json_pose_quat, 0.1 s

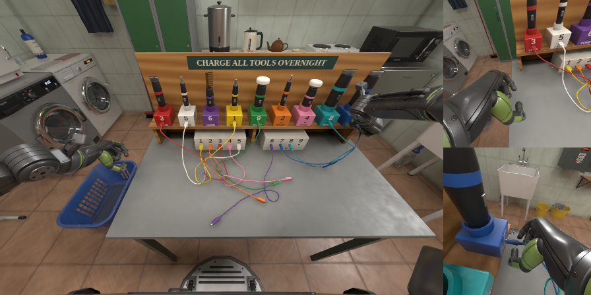R 617 -585 149, 49 -11 -86, -14 -99 5, 13, tips 19 27 107, 17 66 107, 6 44 75, -10 40 66, -22 39 59. L 431 333 146, 16 -44 -88, -96 -28 -3, 17, tips 17 -24 106, 17 -69 108, 7 -43 74, -10 -40 66, -21 -40 59. Base. Head 0 46. Camera 102 0 556, 70 0 -72, 0 -100 0
{"right": {"position": [0.617, -0.585, 0.149], "rotation": [0.040, 0.964, -0.061, 0.257], "gripper": 0.013, "thumb": [0.019, 0.027, 0.107], "index": [0.017, 0.066, 0.107], "middle": [0.006, 0.044, 0.075], "ring": [-0.010, 0.040, 0.066], "little": [-0.022, 0.039, 0.059]}, "left": {"position": [0.431, 0.333, 0.146], "rotation": [0.132, 0.775, -0.585, 0.201], "gripper": 0.017, "thumb": [0.017, -0.024, 0.106], "index": [0.017, -0.069, 0.108], "middle": [0.007, -0.043, 0.074], "ring": [-0.010, -0.040, 0.066], "little": [-0.021, -0.040, 0.059]}, "base": [0.000, 0.000, 0.000], "head": [0.000, 0.801]}

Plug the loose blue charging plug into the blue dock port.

{"right": {"position": [0.617, -0.585, 0.148], "rotation": [0.039, 0.964, -0.061, 0.256], "thumb": [0.018, 0.027, 0.106], "index": [0.018, 0.067, 0.108], "middle": [0.006, 0.043, 0.075], "little": [-0.022, 0.039, 0.060]}, "left": {"position": [0.432, 0.333, 0.146], "thumb": [0.016, -0.024, 0.107], "index": [0.017, -0.070, 0.108], "middle": [0.007, -0.044, 0.073]}, "base": [0.000, 0.000, -0.001], "head": [-0.002, 0.800]}
